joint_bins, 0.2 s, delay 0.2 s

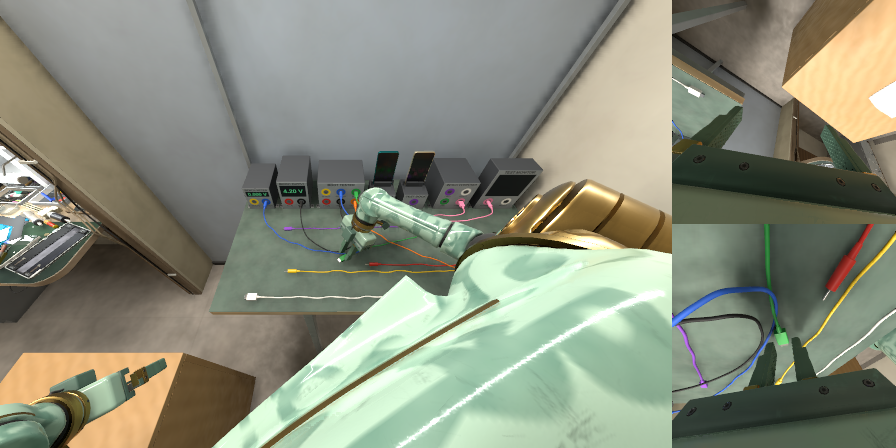R joints 5 40 -12 93 90 -93 -46, 370 -316 33, 6 40 -91, -99 13 0, 23. L joints -1 24 -11 131 59 -116 53, 373 239 144, 40 -9 -91, 19 98 -1, 110. Torso joints 429. Base. Head -40 51. Camera 96 -48 660, 48 -40 -78, -64 -77 0

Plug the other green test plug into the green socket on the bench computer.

129 126 128 124 127 130 124 53 129 128 127 127 128 127 128 255 128 128 128 128 128 128
